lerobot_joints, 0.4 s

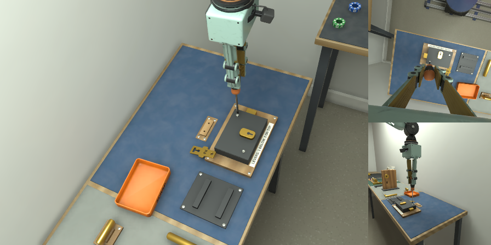R joints 16 49 65 -1 67 -20, 954 -268 230, -1 -1 -100, -7 100 -1, 32. Torso joints 146. Camera 683 345 990, 35 -46 -82, -88 -45 -13
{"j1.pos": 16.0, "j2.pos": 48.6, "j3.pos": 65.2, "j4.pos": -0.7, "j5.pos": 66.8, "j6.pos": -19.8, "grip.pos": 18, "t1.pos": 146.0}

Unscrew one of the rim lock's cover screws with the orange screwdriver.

{"j1.pos": 16.1, "j2.pos": 48.8, "j3.pos": 64.9, "j4.pos": -0.1, "j5.pos": 67.2, "j6.pos": 19.7, "grip.pos": 1, "t1.pos": 146.0}
